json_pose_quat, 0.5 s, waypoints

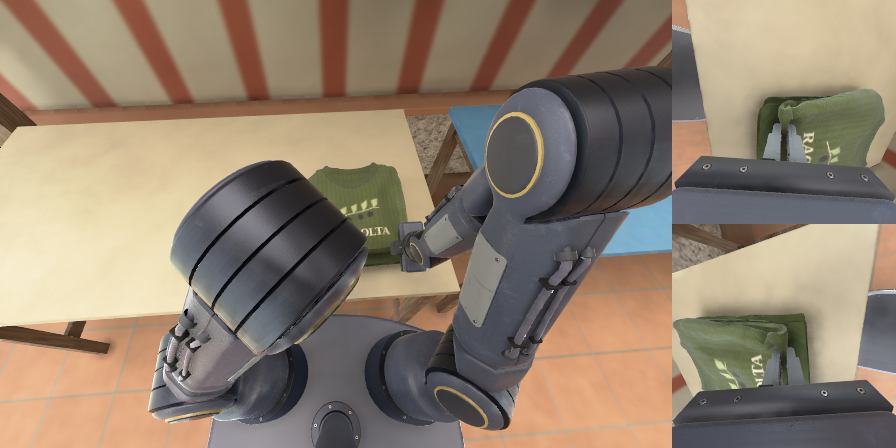R 355 -165 92, 42 6 -91, -90 -6 -42, 7. L 342 37 93, 42 1 -91, 90 7 42, 8. Base. Camera 40 0 732, 52 0 -86, 1 -100 0
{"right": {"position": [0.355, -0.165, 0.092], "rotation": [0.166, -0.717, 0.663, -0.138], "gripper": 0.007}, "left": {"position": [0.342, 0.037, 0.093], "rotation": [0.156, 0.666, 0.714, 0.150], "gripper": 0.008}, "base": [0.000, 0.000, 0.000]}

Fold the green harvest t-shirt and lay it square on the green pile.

{"right": {"position": [0.350, -0.166, 0.082], "rotation": [0.159, -0.715, 0.665, -0.144], "gripper": 0.005}, "left": {"position": [0.336, 0.038, 0.083], "rotation": [0.149, 0.666, 0.714, 0.157], "gripper": 0.005}}
